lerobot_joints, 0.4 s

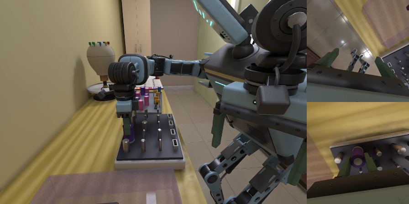R joints 130 7 -89 67 -84 95 -108, 587 -12 106, -1 0 -100, -20 -98 0, 39. L joints 19 125 31 119 126 -85 69, 402 331 220, 1 0 -100, 47 -88 0, 110. Torso joints 313. Base. Camera 619 498 414, -23 -90 -38, -97 26 -2
{"right_j1.pos": 130.2, "right_j2.pos": 6.8, "right_j3.pos": -89.1, "right_j4.pos": 66.6, "right_j5.pos": -83.9, "right_j6.pos": 94.7, "right_j7.pos": -108.2, "right_grip.pos": 36, "left_j1.pos": 18.8, "left_j2.pos": 125.3, "left_j3.pos": 31.3, "left_j4.pos": 118.6, "left_j5.pos": 125.8, "left_j6.pos": -84.5, "left_j7.pos": 69.5, "left_grip.pos": 100, "t1.pos": 312.9, "forward.pos": 0.0, "left.pos": 0.0, "turn_left.pos": 0.0}

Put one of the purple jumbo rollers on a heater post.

{"right_j1.pos": 130.2, "right_j2.pos": 6.9, "right_j3.pos": -89.1, "right_j4.pos": 67.0, "right_j5.pos": -83.9, "right_j6.pos": 94.5, "right_j7.pos": -107.9, "right_grip.pos": 50, "left_j1.pos": 18.9, "left_j2.pos": 125.3, "left_j3.pos": 31.4, "left_j4.pos": 118.7, "left_j5.pos": 125.9, "left_j6.pos": -84.6, "left_j7.pos": 69.5, "left_grip.pos": 100, "t1.pos": 312.6, "forward.pos": 0.1, "left.pos": 0.1, "turn_left.pos": 0.0}
